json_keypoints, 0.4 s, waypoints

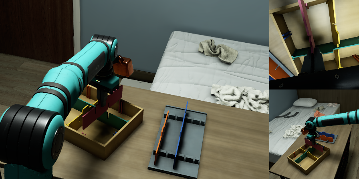R 737 -149 139, 0 0 -100, 54 84 0, 4. Camera -386 -204 1020, 81 -4 -59, 0 -100 7
{"arm": {"points": [737.8, -149.7, 258.9, 731.0, -159.4, 139.0, 743.8, -139.6, 138.9]}}

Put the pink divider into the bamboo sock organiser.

{"arm": {"points": [736.4, -149.7, 233.5, 731.1, -158.7, 113.5, 741.8, -141.8, 113.4]}}
